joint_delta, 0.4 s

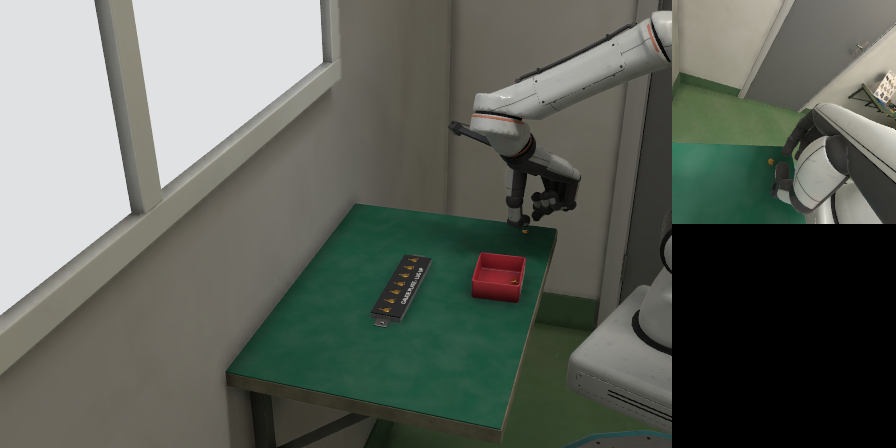R joints -19 -12 132 -61 98 101, 374 -23 22, -1 1 -100, -19 -98 -1, 4, tips 24 49 154, 25 85 156, 9 62 105, -14 57 94, -31 55 84. Torso joints 317. Camera -288 1255 767, 60 -65 -46, -75 -66 -4

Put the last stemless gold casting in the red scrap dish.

R498512498497492513499t500500500i500499500m500500500r500500500l500500500
